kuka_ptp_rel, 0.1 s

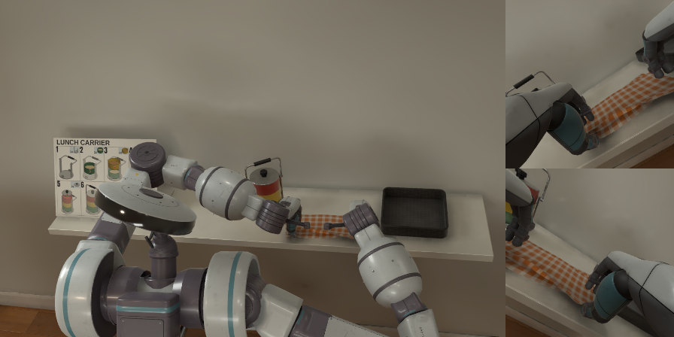R joints 2 66 46 135 54 -66 33, 578 -492 41, 26 -2 -97, 96 -8 26, 30, tips 21 33 154, 30 83 155, 6 83 154. L joints 136 -1 -98 114 48 -97 112, 590 -279 43, 26 -3 -97, -96 7 -26, 30, tips 22 -33 154, 30 -83 155, 6 -83 155. Torso joints 287. Base. Camera -809 -496 1270, 80 19 -57, 15 -98 -12

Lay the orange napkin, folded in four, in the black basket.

R: PTP_REL {A1 1.31, A2 0.22, A3 0.38, A4 -0.42, A5 2.56, A6 -1.19, A7 -2.17}
L: PTP_REL {A1 0.23, A2 0.38, A3 1.09, A4 0.37, A5 0.79, A6 -0.55, A7 -0.56}
L: GRIP(30.7)
SET_torso({t1 5.2})
